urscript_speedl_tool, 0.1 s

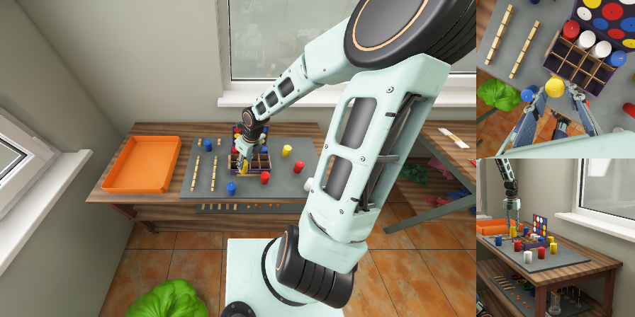R 29 583 437, -9 99 9, 70 0 71, 42. Base. Head 0 52. Camera 736, 0 78 62, 100 0 0

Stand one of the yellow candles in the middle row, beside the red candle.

speedl(in_tool([0.210, 0.096, 0.000, 0.00, 0.00, 0.00]), a=5)
rq_move(183)
set_base([0.000, 0.000, 0.00])
set_head([0.00, 0.00])
